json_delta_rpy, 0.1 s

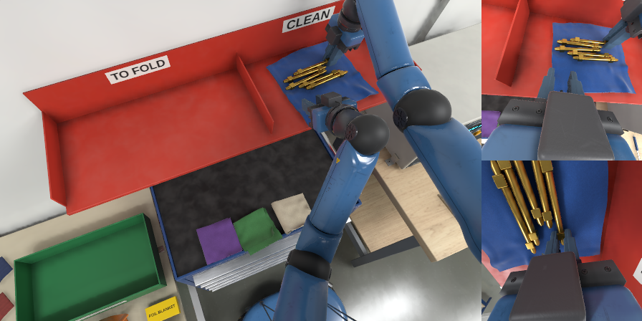R 764 -304 349, 8 11 -99, 99 6 8, 13. L 611 -151 397, 81 -6 -58, -8 -100 0, 28. Base. Camera 256 177 991, 42 -15 -90, -38 -93 -2

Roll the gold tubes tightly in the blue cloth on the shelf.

{"right": {"position": {"x": 0.0, "y": 0.0, "z": 2.0}, "grip": 0.00}}
